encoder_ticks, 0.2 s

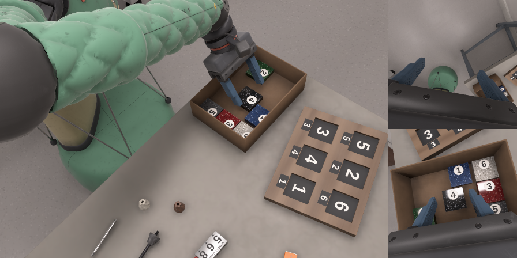R joints -34 133 30 142 74 -70 125, 570 -307 846, 39 -32 -86, -63 -77 0, 68. L joints 112 25 -93 86 110 -97 62, 808 13 1056, 0 0 -100, 0 -100 0, 110. Torso joints 452. Camera 569 -847 1582, -13 50 -85, 99 7 -12
1661,3565,2390,3662,2889,1246,3466,68,3326,2330,990,3032,3294,939,2759,110,452

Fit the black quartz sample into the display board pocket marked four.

1639,3569,2384,3664,2862,1252,3486,68,3326,2330,990,3032,3294,939,2759,110,452
